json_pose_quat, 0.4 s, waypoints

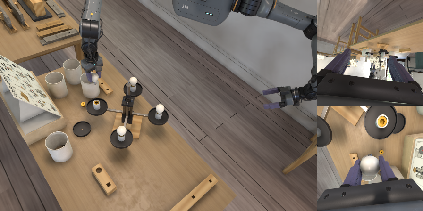R 548 -388 278, 0 0 -100, 89 -45 0, 43. L 312 499 310, 7 -78 -62, 100 9 0, 94. Base. Camera 1275 128 1145, -62 -13 -77, -34 93 12
{"right": {"position": [0.548, -0.388, 0.278], "rotation": [0.003, -0.853, -0.522, 0.000], "gripper": 0.043}, "left": {"position": [0.312, 0.499, 0.310], "rotation": [0.321, 0.608, 0.664, -0.294], "gripper": 0.094}, "base": [0.000, 0.000, 0.000]}

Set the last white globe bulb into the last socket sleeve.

{"right": {"position": [0.625, -0.342, 0.273], "rotation": [0.000, -0.724, -0.690, -0.002], "gripper": 0.033}}
